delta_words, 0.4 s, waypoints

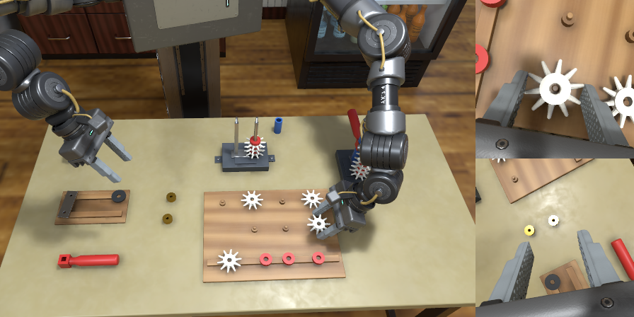R -240 673 486, 49 87 -11, -22 0 -98, 47. L 221 875 462, -50 87 -2, -5 0 100, 56. Base. Camera 1672, 1 80 60, 100 -2 0

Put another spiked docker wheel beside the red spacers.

R right 0 open 1 L left 61 up 96 away 89 tipaway 0 close 9 B500500500
